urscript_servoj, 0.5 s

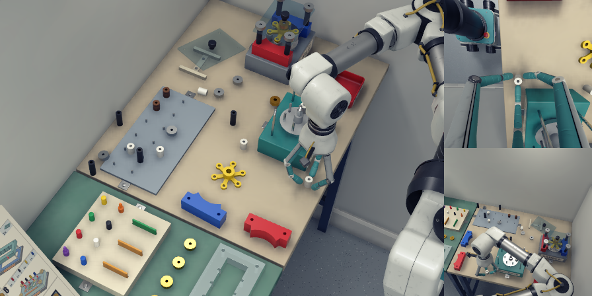R joints 94 63 -89 133 -91 91 -85, 344 -192 13, 0 0 -100, 90 -43 0, 27, tips 0 -20 199, 17 10 200, -18 10 199. Torso joints 277. Base. Camera 48 793 1439, 29 -53 -80, -85 -52 4
servoj([1.6463, 1.1052, -1.5463, 2.3258, -1.5806, 1.5874, -1.4816])
rq_move(215)
set_thumb([0.000, -0.020, 0.199])
set_index([0.017, 0.010, 0.200])
set_middle([-0.018, 0.010, 0.199])
set_torso([0.277])
set_base([0.000, 0.000, 0.0000])

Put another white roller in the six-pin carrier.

rq_move(248)
set_thumb([0.000, -0.008, 0.197])
set_index([0.004, 0.002, 0.197])
set_middle([-0.005, 0.003, 0.196])
